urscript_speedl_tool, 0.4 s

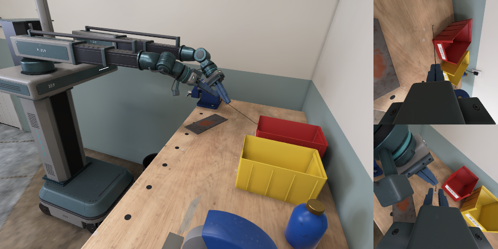R 132 311 855, 85 52 13, 33 -31 -89, 13. L 199 350 874, 49 68 -54, 52 -73 -44, 1. Camera 509, 2 48 88, 100 -5 0

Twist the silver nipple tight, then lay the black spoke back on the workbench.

speedl(in_tool([0.000, 0.001, 0.001, 0.00, 0.00, -2.08]), a=5) # right
rq_move(213) # right
speedl(in_tool([0.000, 0.000, 0.000, 0.00, 0.00, 0.00]), a=5) # left
rq_move(255) # left
